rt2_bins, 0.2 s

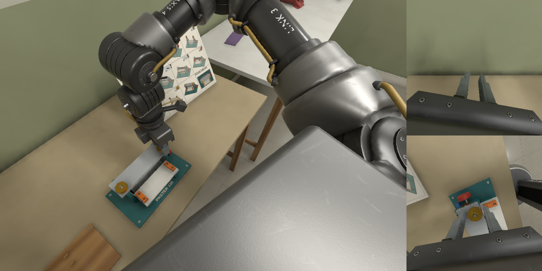R 421 -112 924, 1 -1 -100, -99 -13 -1, 41. L 616 422 990, 81 7 -58, 9 -100 0, 21. Base. Camera 109 -43 1390, 47 -35 -81, -59 -80 0

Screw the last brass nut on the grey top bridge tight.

0 128 128 128 127 129 209 160 128 128 128 128 128 128 207 128 128 128
